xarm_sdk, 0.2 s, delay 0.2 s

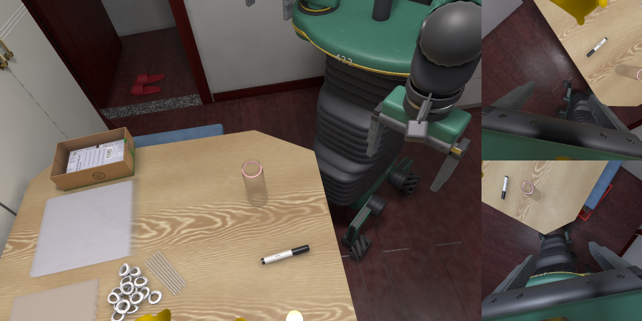R 359 -127 484, 0 0 -100, 0 -100 0, 110. L 518 323 392, 0 0 -100, 0 -100 0, 110. Camera 925 422 920, -35 -51 -79, -69 71 -15
right.set_servo_cartesian([359.1, -127.5, 484.4, 180.0, 0.1, 0.0])
right.set_gripper_position(850)
left.set_servo_cartesian([517.7, 323.1, 392.5, 180.0, 0.0, 0.0])
left.set_gripper_position(850)

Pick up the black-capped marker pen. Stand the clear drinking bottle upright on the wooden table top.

right.set_servo_cartesian([370.3, -121.8, 471.1, 180.0, 0.1, 0.0])
left.set_servo_cartesian([523.3, 316.3, 376.1, 179.6, -1.3, -1.5])
left.set_gripper_position(674)
